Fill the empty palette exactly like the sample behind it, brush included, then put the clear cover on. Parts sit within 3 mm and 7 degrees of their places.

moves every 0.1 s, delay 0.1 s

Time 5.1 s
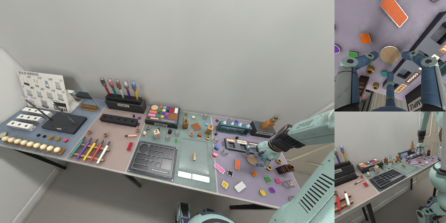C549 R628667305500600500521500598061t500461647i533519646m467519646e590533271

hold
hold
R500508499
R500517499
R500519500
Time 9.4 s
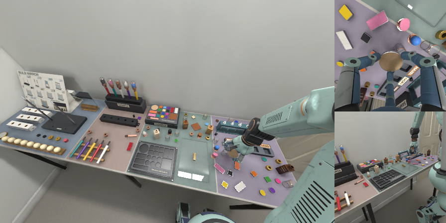C548 R590658309501600500524500597053t500467646i531517646m469517646e568522268

R446500505
R447500506500502501500
R447500506
R448500505500501501500
R446500505500502501500
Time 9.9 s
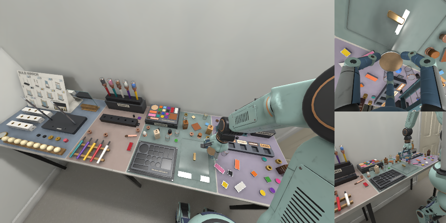C548 R561657313500600500527500596053t500467646i531517646m469517646e556520268

R446500506500502501500
R447501506500502501500
R447501506
R447500507500502501500
R447500506
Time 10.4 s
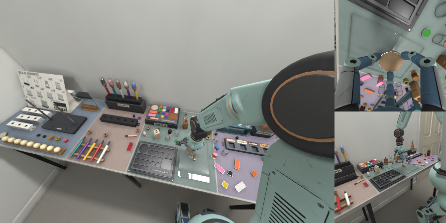C548 R531657316500600500530500595053t500467646i531517646m469517646e543522271

R447500506500502501500
R447501506
R447501506500501500500
R447501505500501500500
R447501505500502501500
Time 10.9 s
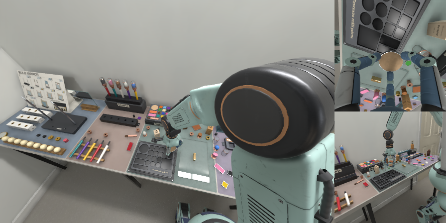C548 R501657320501600500533500594053t500467646i531517646m469517646e529526275

R448503506
R447505506500501501500
R449509505500501501500
R453513505
R463518504501501501500
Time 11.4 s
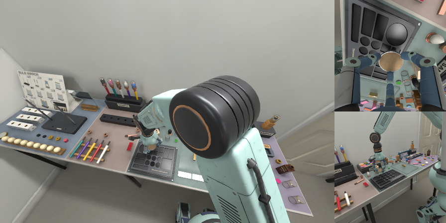C548 R472660323501600500536500593053t500467646i531517646m469517646e514536279

R480521502
R494516501
R499508500
hold
hold
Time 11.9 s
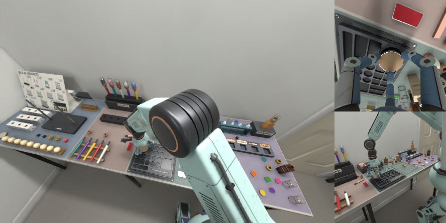C549 R462668325500600500537500593053t500467646i531517646m469517646e506544282

hold
R500502501
R499505501
R499506500
R499506500
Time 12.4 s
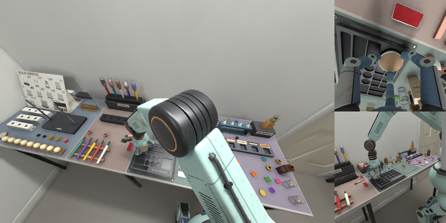C548 R461670325500600500537500593053t500467646i531517646m469517646e505545282

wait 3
Rt500503499i496498499m503498499
Rt500501500i500500501m501500500
Rt500498500i502501500m498501500
Rt500496500i504502500m496502500
Rt500489500i509505500m492505500
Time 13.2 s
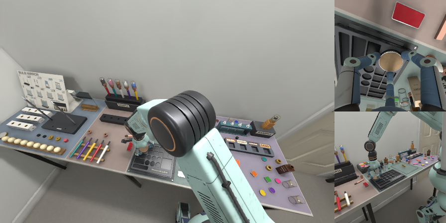C548 R461670325500600501537500593056t500465647i532518646m468518646e505545283

Rt500490500i510506500
Ri509506500m496503500
Rt500498500i507505500
hold
R500500500
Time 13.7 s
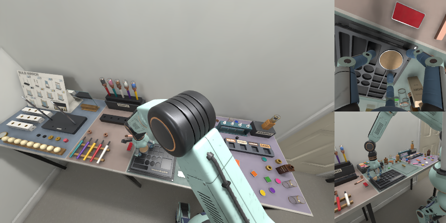C548 R461671325500600501537500593076t500455647i543525646m461522646e505545283

R500494500i501501501
R500485500i500500501
R504474503i495497500
R510463508
R519463515
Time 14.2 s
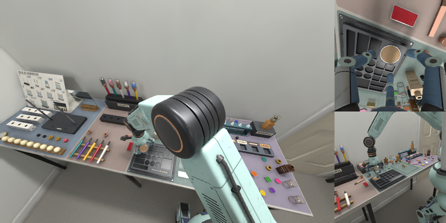C548 R463662326500600501537500593076t500455647i542524647m461522646e507542281

R529470523499501500500i498499500
R536481529
R539490533500501499500i499499500
R541496533
R543499532
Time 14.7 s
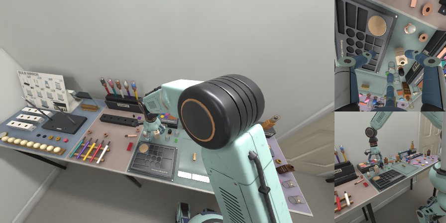C548 R481650340500600500538500592074t500455647i539523646m461522646e519536281

R543500530500501500500
R545500527
R547500525
R548500522
R548501519501501499500
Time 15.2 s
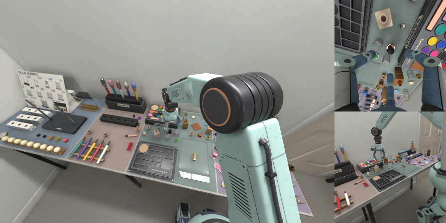C548 R506650355499600499539501592074t500455647i539522646m461522646e530537288

R550500517
R551500514500501500500
R551501511
R551505510
R551510510
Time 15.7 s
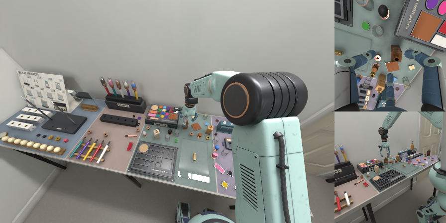C548 R534650362499600500540501592074t500455647i539522646m461522646e543539291

R544519509501501499500
R535530507
R522534504
R509529502
R502519500500500500500
